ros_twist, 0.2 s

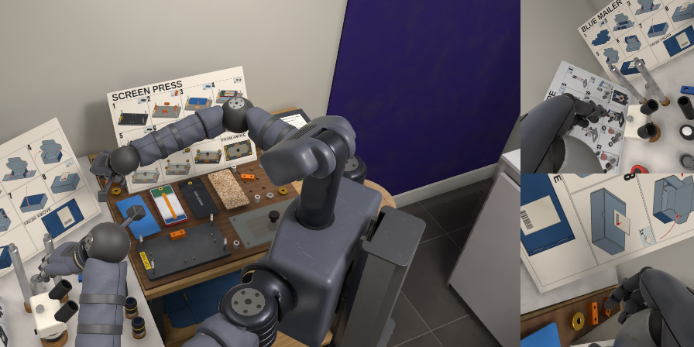R 679 -117 101, 3 -44 -90, 100 6 0, 28, tips 15 17 124, 15 77 125, 6 44 74, -10 40 66, -21 39 59. L 400 310 321, 0 0 -100, -100 0 0, 96, tips 15 12 123, 21 -106 124, 4 -106 125, -13 -107 122, -28 -104 102. Base. Camera -187 811 1311, 30 -67 -68, -88 -47 7

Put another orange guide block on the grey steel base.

right_twist: {linear: {x: 0.199, y: -0.097, z: 0.010}, angular: {x: -0.52, y: -0.09, z: 0.49}}
right_gripper: {position: 0.029}
right_thumb: {thumb_x: 0.000, thumb_y: 0.000, thumb_z: 0.000}
right_index: {index_x: 0.000, index_y: 0.000, index_z: 0.000}
right_middle: {middle_x: 0.000, middle_y: 0.000, middle_z: 0.000}
right_ring: {ring_x: 0.000, ring_y: 0.000, ring_z: 0.000}
right_little: {little_x: 0.000, little_y: 0.000, little_z: 0.000}
left_twist: {linear: {x: 0.000, y: 0.000, z: 0.000}, angular: {x: 0.00, y: 0.00, z: 0.00}}
left_gripper: {position: 0.096}
left_thumb: {thumb_x: 0.000, thumb_y: 0.000, thumb_z: 0.000}
left_index: {index_x: 0.000, index_y: 0.000, index_z: 0.000}
left_middle: {middle_x: 0.000, middle_y: 0.000, middle_z: 0.000}
left_ring: {ring_x: 0.000, ring_y: 0.000, ring_z: 0.000}
left_little: {little_x: 0.000, little_y: 0.000, little_z: 0.000}
cmd_vel: {linear: {x: 0.000, y: 0.000}, angular: {z: 0.00}}
